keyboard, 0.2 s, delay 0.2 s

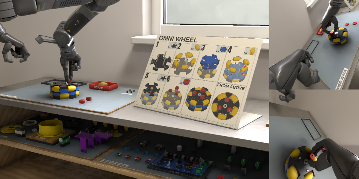R -283 279 1456, 0 100 0, -2 0 100, 21, tips 15 28 124, 24 64 126, 6 64 125, -10 40 66, -21 39 60. L -514 225 1517, 0 100 -1, -85 -1 -53, 14, tips 17 -27 106, 17 -67 108, 6 -44 74, -10 -40 66, -21 -39 60. Base. Camera 361, 0 22 98, 100 1 0

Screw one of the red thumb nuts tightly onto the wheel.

R> e2 x8 thumb 0 1 0 L> x1
